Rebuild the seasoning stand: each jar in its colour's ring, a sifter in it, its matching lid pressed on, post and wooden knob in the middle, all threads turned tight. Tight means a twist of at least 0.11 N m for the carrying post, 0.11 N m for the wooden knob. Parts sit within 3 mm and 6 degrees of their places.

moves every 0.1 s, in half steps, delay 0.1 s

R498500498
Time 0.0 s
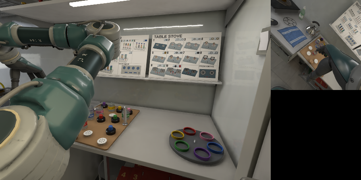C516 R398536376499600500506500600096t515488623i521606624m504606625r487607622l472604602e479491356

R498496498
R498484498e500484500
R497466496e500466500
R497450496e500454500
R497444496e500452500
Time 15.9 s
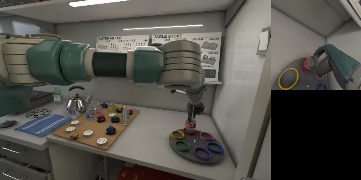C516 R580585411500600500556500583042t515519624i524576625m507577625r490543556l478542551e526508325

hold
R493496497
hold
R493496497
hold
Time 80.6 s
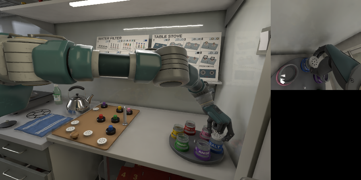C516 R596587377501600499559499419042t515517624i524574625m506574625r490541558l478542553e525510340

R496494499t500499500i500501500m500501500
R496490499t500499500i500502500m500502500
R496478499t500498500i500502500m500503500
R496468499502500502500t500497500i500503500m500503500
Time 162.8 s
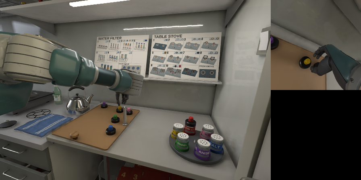C516 R476592486500600500556500583036t515521625i524572625m506572625r490540566l479539559e496533390

hold
hold
hold
hold
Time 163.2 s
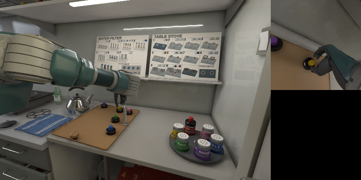C516 R475594487500600500556500583036t515521625i524572625m506572625r490540566l479539559e495534390

R498516500t500506500i500495500m500495500
R498534500e491508504
R498536498t500505500i500495500m500495500
R498520498t500505500i500495500m500495500
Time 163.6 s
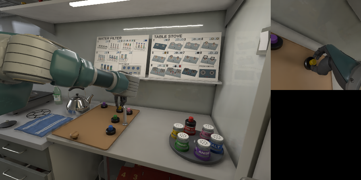C516 R475599487500600500556500583025t515527625i524567625m506567625r490540566l479539559e494535391

R498508498t500505500i500495500m500495500
Rt500505500i500494500m500495500
Rt500499500i500497500m501500500
Rt501509498i499497499m500497499r500500499
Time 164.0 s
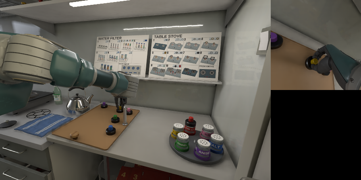C516 R475600487500600500556500583019t515529625i524562626m506563626r490540566l479539559e493535391

Rt502517494i498494497m500494497r500500497l500500497
R498498498
R498490498t501515495i499493498m500493497r500500497
R499478496t501513496r500500497l501501498
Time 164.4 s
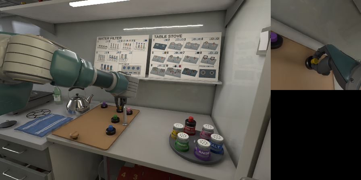C516 R475600487500600500556500583017t515532624i523563625m506563625r490540563l479540557e493535391

R508452488500502500500l501501498
R521430475500506500500m499493497r500500497l501501498
R542422456500514500500l500500498
R559436439500522500500t501514496i499492498m499492497r500501497l500500498
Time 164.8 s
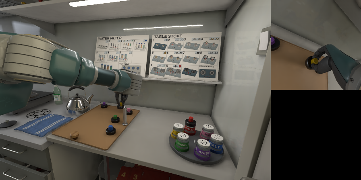C516 R479588483500600500559500580016t515532624i524563625m506563625r490540560l479541554e500531387

R573454427500524500500t501517495i498491497l500500498e556474447
R578472422498524500500t502519494i498490497m500491497r500501498l500501498
R581482420498526500500t502520493m500490496r500501498
R579488418498526500500
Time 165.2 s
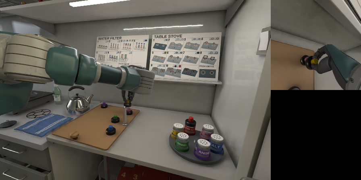C516 R494582467500600500572500569016t515532624i524562625m506563625r490542557l478541551e511527374

R581488420500524498500t502516495i499491497m500492497r500501499
R581490420500524498500t502517494m500491496r499501499e540480428
R581490420500526500500
R579488420498526500500
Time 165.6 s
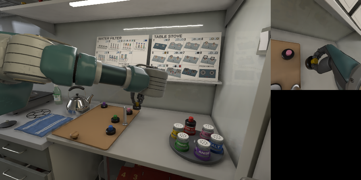C516 R511580451500600501583499555016t515532624i524562625m506563625r490543556l478542551e519524359

R579488418498524500500
R579488420500524500500
R581488420500524500500
R581488420500524500500
